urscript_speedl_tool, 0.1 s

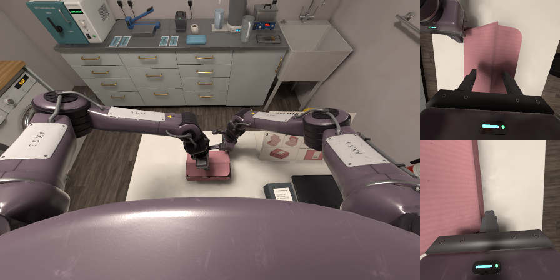R 68 764 385, -26 97 0, -1 0 100, 0. L -14 649 259, 17 98 9, 2 8 -100, 61. Base. Head 0 60. Camera 828, 0 87 50, 100 0 0

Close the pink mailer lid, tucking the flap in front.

speedl(in_tool([0.170, -0.013, 0.048, 0.00, 0.00, 0.00]), a=5) # right
rq_move(255) # right
speedl(in_tool([-0.019, 0.037, 0.092, 0.00, 0.00, 0.00]), a=5) # left
rq_move(113) # left
set_base([0.000, 0.000, 0.00])
set_head([0.00, 0.00])
